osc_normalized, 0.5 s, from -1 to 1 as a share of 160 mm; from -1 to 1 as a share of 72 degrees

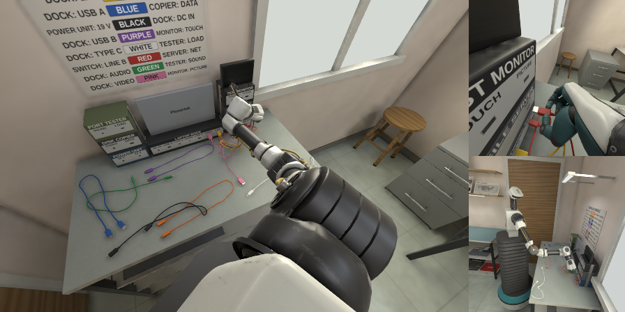R 443 -671 916, 42 -25 -87, -45 -89 4, 4, tips 16 33 107, 18 59 109, 6 45 62, -10 43 56, -22 42 51. Base. Head -50 50. Camera 46 -65 1493, 40 -49 -78, -77 -64 1

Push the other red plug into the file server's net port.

[0.072, -0.046, -0.007, 0.000, -0.006, -0.011, 1.00, 0.000, 0.000, 0.000, 0.000, 0.000, 0.000, 0.000, 0.000, 0.000, 0.000, 0.000, 0.000, 0.000, 0.000, 0.000, 0.000, 0.000, 0.000, 0.000, 0.000]
